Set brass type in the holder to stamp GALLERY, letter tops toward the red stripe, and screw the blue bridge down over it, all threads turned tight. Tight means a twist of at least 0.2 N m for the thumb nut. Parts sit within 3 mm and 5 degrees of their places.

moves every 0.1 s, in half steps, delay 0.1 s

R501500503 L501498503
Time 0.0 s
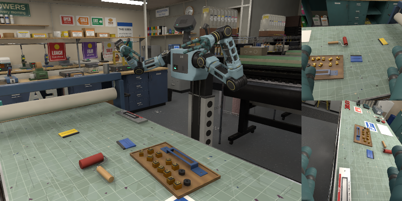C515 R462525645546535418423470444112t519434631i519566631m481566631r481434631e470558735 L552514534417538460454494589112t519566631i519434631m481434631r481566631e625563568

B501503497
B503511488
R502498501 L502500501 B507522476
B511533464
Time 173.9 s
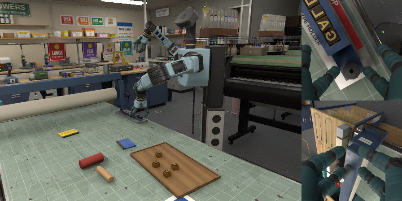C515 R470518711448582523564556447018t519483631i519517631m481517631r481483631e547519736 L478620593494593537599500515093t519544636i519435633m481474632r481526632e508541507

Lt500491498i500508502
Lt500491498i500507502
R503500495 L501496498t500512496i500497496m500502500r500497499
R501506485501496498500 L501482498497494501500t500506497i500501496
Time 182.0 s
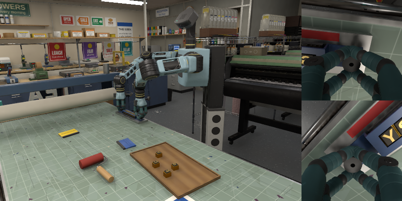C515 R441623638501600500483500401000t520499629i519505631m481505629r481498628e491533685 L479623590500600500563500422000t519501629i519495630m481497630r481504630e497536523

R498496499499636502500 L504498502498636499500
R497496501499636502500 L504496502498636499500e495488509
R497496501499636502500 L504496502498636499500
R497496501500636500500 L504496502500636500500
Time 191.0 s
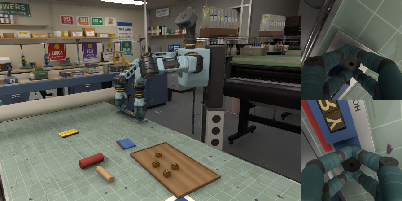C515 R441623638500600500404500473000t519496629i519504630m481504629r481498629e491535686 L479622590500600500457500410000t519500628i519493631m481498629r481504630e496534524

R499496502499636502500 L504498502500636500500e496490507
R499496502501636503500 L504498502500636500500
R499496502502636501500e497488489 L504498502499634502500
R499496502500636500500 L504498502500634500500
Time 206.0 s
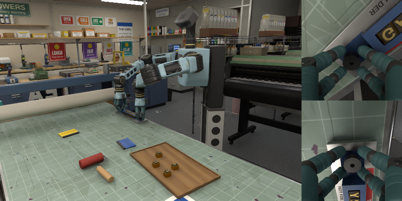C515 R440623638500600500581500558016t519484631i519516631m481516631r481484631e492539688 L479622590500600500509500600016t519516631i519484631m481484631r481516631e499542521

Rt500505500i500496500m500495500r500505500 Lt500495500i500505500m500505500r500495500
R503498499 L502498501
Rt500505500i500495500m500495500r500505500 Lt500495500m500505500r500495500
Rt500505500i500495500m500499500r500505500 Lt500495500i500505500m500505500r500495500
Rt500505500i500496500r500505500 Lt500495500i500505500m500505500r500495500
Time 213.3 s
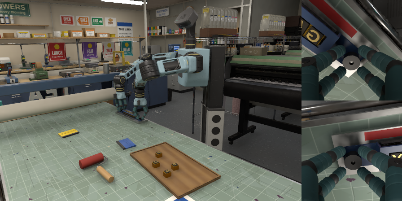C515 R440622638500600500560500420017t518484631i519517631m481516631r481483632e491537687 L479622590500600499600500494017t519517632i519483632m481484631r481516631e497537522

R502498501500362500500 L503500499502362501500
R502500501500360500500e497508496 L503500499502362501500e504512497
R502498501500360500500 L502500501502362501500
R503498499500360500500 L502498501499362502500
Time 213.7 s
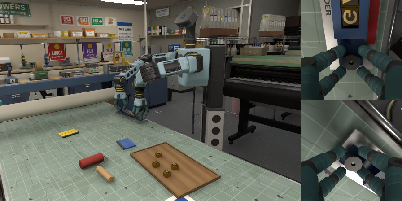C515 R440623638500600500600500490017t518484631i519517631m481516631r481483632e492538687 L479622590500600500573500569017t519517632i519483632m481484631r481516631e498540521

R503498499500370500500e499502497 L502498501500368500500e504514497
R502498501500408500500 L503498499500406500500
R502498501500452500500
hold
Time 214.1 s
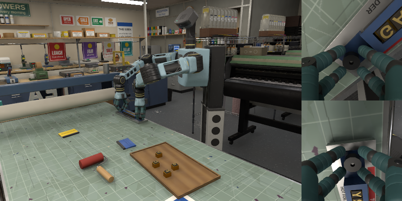C515 R440622638500600500583500556017t518484631i519517631m481516631r481483632e492538687 L479622590500600500512500599017t519517632i519483632m481484631r481516631e498541521

hold
L502500501
Rt500505500i500495500m500496500r500506499 Lt500494500i500506500m500506500r500495500
hold
Rt500505500m500496500r500506500 Lt500494500i500506500r500495500
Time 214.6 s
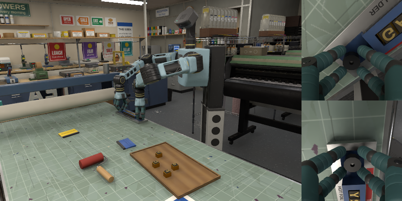C515 R440622638500600500581500558013t518486631i519515631m481515631r481485631e492538687 L479622590500600500509500600012t519514632i519485632m481486631r481515631e498542521

Rt500505500i500495500m500496500r500505500 Lt500494500i500506500m500506500r500495500
Rt500505500i500495500m500501500r500505500 Lt500494500i500506500m500506500r500495500
Rt500505500r500501500 Lt500494500i500506500m500506500r500495500
Rt500505500i500495500r500499500 Lt500496499i500501499r500495500
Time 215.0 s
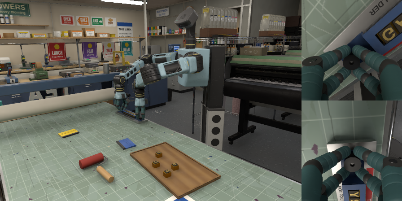C515 R440622638500600500581500558001t518492631i519509631m481514631r481490632e492538687 L479622590500600500509500600000t519507632i519491632m481492632r481509631e498542521

Ri500495500 Lt500494498i500508497m500507497r500495498
Rt500504498i500493497m500491497r500510496 Lt500487492i500520489m500519489r500483490
Rt500505496i500491495m500489496r500513495 Lt500483490i500525485m500524485r500478486
Rt500502498i500496498m500495499r500507498
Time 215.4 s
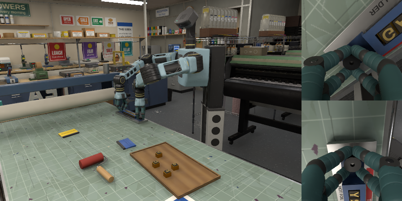C515 R440622638500600500581500558000t518494631i519507631m481513630r481491631e492538687 L479622590500600500509500600000t519505631i519493631m481494631r481506630e498542521

R504500502499502502500t500503499i500496498m500496499r500506498 L502498501500502500500i500524486m500523486r500479488
R504498502499508502500t500506498i500491496m500491497r500510496 L502498501500508500500t499485492
R504498502500522500500t500513494i500481490m500481491r500520490 L502498501500522500500
R502498501500540500500t500516491i500476486m500477488r500525486 L502498501500540500500
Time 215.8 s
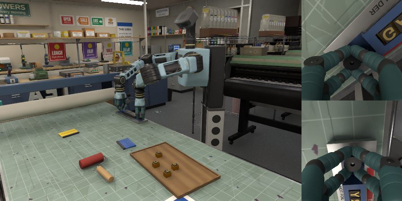C515 R440622638500600500583500556000t518495631i519507631m481510630r481493631e492538688 L479623590500600500512500599000t519504630i519494631m481495631r481506630e498542521

R502498501500574500500t500518490i500474484m500476486r500526484 L504498502500574500500
R503498504500604500500t500520488i500472481m500475484r500526482e498498495 L504498502500604500500e494486506
R503498504500626500500t500520488i500471480m500476485r500526482 L504498502500626500500
R503498504500634500500 L504496502500632500500t499483490i500527483m500525484r500476485
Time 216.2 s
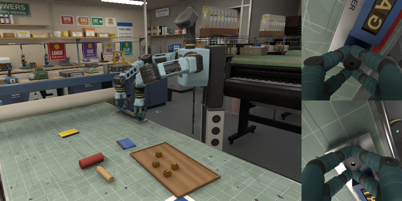C515 R440623637500600500599500514000t519495630i519505630m481505628r481498629e492539688 L479623590500600500554500584000t519504630i519494631m481495631r481506630e498541521

R504498502500636500500e498496495 L504498502500634500500t499481489i500529481m500528481r500474483e495488509
R504498502500636500500 L504498502500636500500t499479487i500532478m500531478r500471480
R504496502500636500500m500476484 L504498502500636500500m500530479
R502498501500636500500t500520488e498494495 L504496502500636500500t499480488m500530479e497486510
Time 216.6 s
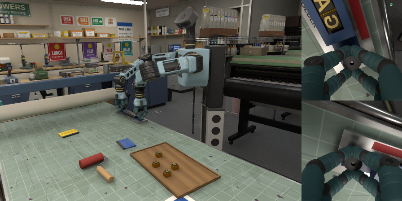C515 R440623638500600500579500439000t519496630i519505630m481505628r481499629e491537687 L479623590500600500598500520000t519503630i519494631m481495631r481506630e497538522

R503498499500636500500 L504496502500636500500
R503496499499636502500 L504496502500636500500
R501496498499636502500i500471480 L504498502500634500500e496490507
R501496498499634502500r500525481e496494491 L502498501500634500500
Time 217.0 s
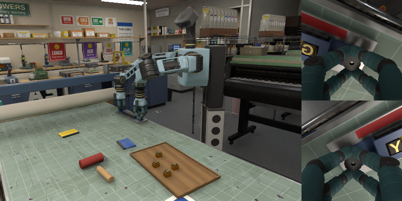C515 R441623638500600500510500401000t519496630i519505630m481505628r481499629e491537687 L479623590500600500582500443000t519503630i519494631m481495631r481506630e497536523

R498498499500634500500 L503496499500634500500
R498498499500636500500 L503496499498636499500
R498496499499636502500e498496492 L503498499498636499500e494492506
R498496499499636502500 L502498501498636499500
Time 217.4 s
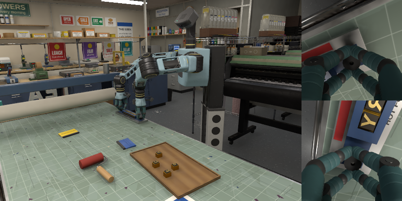C515 R441623638501600500436501424000t519495630i519505630m481505628r481498629e491536686 L479623590500600500516500401000t519503630i519494631m481497630r481504629e497534523

R497496501499636502500 L504496502500636500500r500473482e496488507
R497496501500636500500 L504496502500636500500t499485491i500528481m500524483r500476484
R499496502500636500500e498492492 L504496502500636500500t499487493i500526484m500522486r500478487
R499496502500636500500i500475482 L504498500500636500500t499486492i500528482m500523484r500475484e498490508
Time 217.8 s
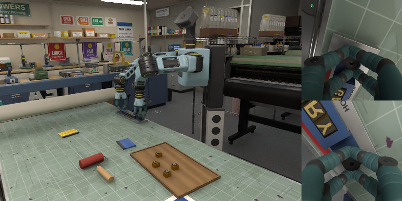C515 R441623638501600500400501493000t519495630i519501628m481505628r481498629e491535686 L479623590500600500440500420000t519500629i519493631m481498630r481506630e496533524

R501496503501636503500 L503498499500636500500t499485491i500532479m500526482r500472482
R501496503501636503500t499522487i500476483 L503498499500636500500t499484490i500534477m500527480r500470480
R502498501502636501500t499520489i500479486m500478487r500523485e498492492 L501498498500636500500t499486492i500531480m500523484r500473483e498492504
R503498499500636500500t499518491i500484491m500481490r500519488 L500498500499636502500t499490495i500528483m500517489r500476486
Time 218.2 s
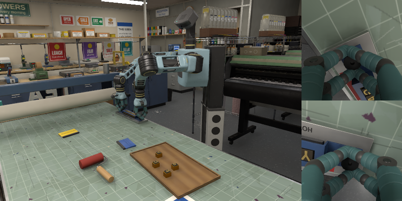C515 R440623638500600500426500567000t519493631i519499627m481507629r481498629e491533685 L479623590500600500401500488000t520498628i519491633m481501628r481508631e496531525

R501498498500638500500t499520489i500482488m500477487r500521485 L500498500499636502500t499489493i500532479m500519486r500472482
R501498498499638502500t499523487i500479486m500474484r500524483 L500498500500636500500t498488492i500536476m500520485r500468479
R499498497500638500500t499525485i500478484m500471482r500525481e498488487 L500498500500636500500t498488492r500466478e498490508
R499498497500630500500r500524482 L500500500500630500500i500538475m500520486r500464477
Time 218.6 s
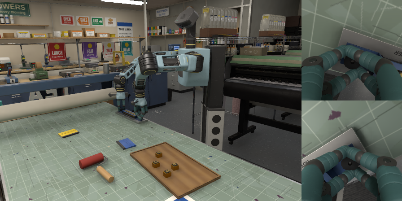C515 R441623638500600500497500600000t519491632i519499627m481509630r481500629e491532684 L479622590500600500422500562000t520497627i519490633m481504626r481511632e496530525

R496496498500594500500 L502500501500592500500
L501502503500550500500
Rt500526485i500479485m500467479r500518487 Lr500464476
Li500537475
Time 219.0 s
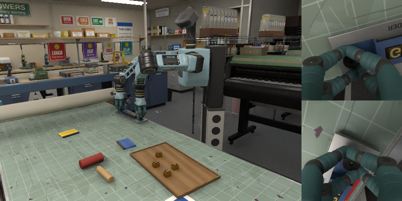C515 R441622638500600500545500589000t519491632i519498627m481513632r481505625e490530683 L479622590500600500462500592000t520498627i519490633m481504626r481512633e495528526

hold
Rm500467480r500516488 Li500536476m500519486
R499498502500498500500t500518490i500487492m500475486r500508494 L503504499500496500500t499494496i500528483m500511492r500472484
R499498502500488500500t500504496i500504500m500490495r500492502 L503504499500488500500t499507501i500510493m500494501r500490493
R499498502500450500500t499494499i500516504m500502499r500480506 L503504499500450500500t499517504i500496498m500481505r500503498
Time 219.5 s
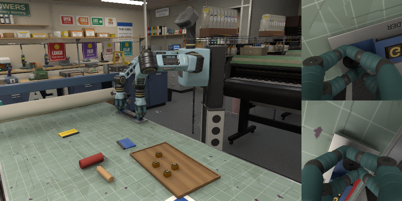C515 R441622638500600500545500589000t519490632i519498627m481513632r481505625e490530683 L479622590500600500462500592000t520498627i519490633m481504626r481512633e495529526

R500498500499408502500t499494499i500518505m500503499r500479506e502506505 L503504499500406500500t499518504i500492499m500480505r500504498
R500498500499376502500i500518506r500478507 L503502499500374500500t499518504i500490500m500481506
R500500500499364502500i500517505r500477507 L502502501500362500500t499512502i500491501m500485504r500503500e499504502
R498502499500360500500i500508501m500501500r500479505 L500500500500362500500t500504501i500497501m500494502
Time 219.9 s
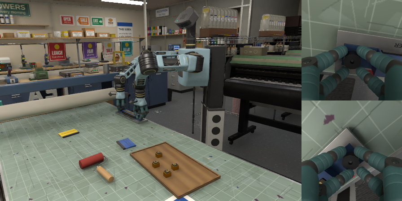C515 R441622638500600500495500600013t518484631i519513631m481516631r481492628e491531684 L479622590500600500420500560015t519516631i519485631m481487630r481515631e496530526

R500500500500360500500i500502500r500487503e498510499 L500500500500362500500t500499500m500498500
R503500499500360500500i500498499r500499500 L503498499500362500500t500497500i500501500m500501500
R504498500500362500500r500505499 L504498500500360500500
R504498500500362500500r500507499 L503498499500360500500e501510498
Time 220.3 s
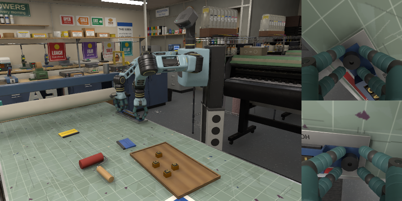C515 R440623638500600500423500563017t518484631i519517631m481516631r481477632e491533685 L479622590500600500402500482018t518517631i519483631m481483631r481516631e496531525

R502498501500362500500i500499500e503512504 L502500501500360500500
R502500501500360500500 L500500500500362500500
R502500501500360500500e502508501 L502500501500362500500
R502500501500362500500 L503500499499362502500
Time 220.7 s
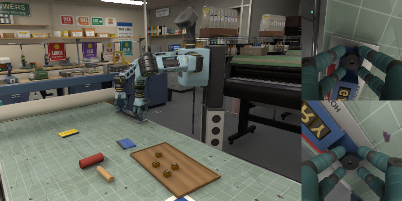C515 R440622638500600500401500486016t518484631i519516631m481516631r481483631e491535686 L479622590500600500446500416017t518516631i519483631m481484631r481516631e496532525

R503498499500362500500e499506497 L503498499499362502500
R503498499500362500500 L503498499499362502500e502512496
R503498499500360500500 L502500501502360501500
R502498501500360500500e500508500 L503500499502360501500e503508499
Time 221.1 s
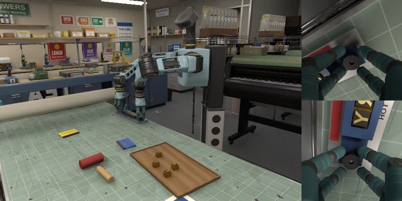C515 R440622638500600500443500418016t518484631i519516631m481516631r481484631e491536686 L479622590500600499526499403017t518516631i519483631m481484631r481516631e496534524

R502498501500362500500 L502498501502360501500
R502498501500362500500 L503498499500362500500
R503500499500362500500e501506498 L503500499500362500500
R503500499500362500500 L503500499500362500500e503512495
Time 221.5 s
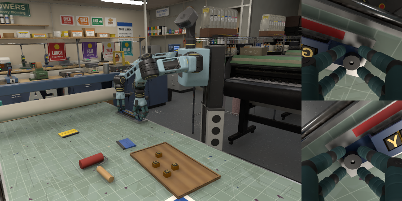C515 R440622638500600500522500402016t518484631i519516631m481516631r481484631e491537687 L479622590500600500589500454017t518516631i519483631m481484631r481516631e497536523

R502500501500362500500 L502500501499362502500
R502498501500360500500 L502498501499362502500
R504498502500360500500e500506500 L502498501501360503500e503512499
R503498499499360502500 L502498501502360501500
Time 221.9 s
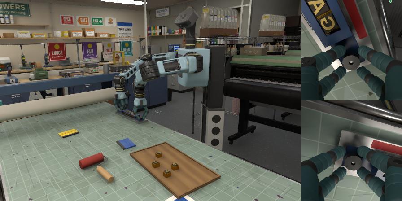C515 R440623638501600500587499450016t518484631i519516631m481516631r481484631e492538687 L479622590500600499594500533017t518516631i519483631m481484631r481516631e497538522

R503498499499362502500 L503500499502362501500
R503498499500362500500e499504497 L503500499500362500500e504514497
R502500501502370501500 L501500498500368500500
R502500501500406500500 L503500499500406500500
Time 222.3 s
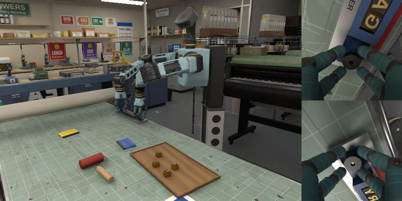C515 R440622638500600500595500530016t518484631i519516631m481516631r481484631e492539688 L479622590500600500539500592017t518516631i519483631m481484631r481516631e498541521

hold
L502498501
hold
hold
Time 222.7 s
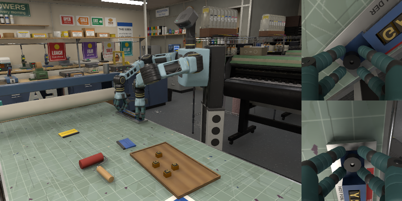C515 R440623638500600500582500558016t518484631i519516631m481516631r481484631e492539688 L479622590500600500509500600017t518516631i519483631m481484631r481516631e499542521

Rt500505500i500495500m500496500r500505500
hold
R504498500t500505500m500496500r500506500
Rt500505500i500495500m500496500r500506500
Rt500505500i500495500m500496500r500506500
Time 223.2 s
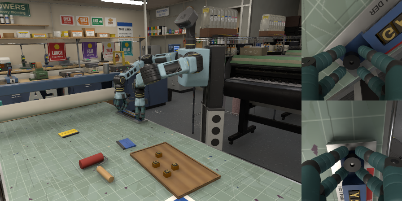C515 R440623638500600500582500557007t518488631i519512631m481513631r481488631e492539688 L479622590500600500510500600017t518516631i519483631m481484631r481516631e498542521

Rt500505500i500495500m500496500r500501499
Rt500505500i500495500m500501500r500500499 L502498501
R502498501502502501500t500504498i500495497m500494497r500509496 L502488501
R502498501500508500500t500511494i500484491m500482491r500521490 L503474499
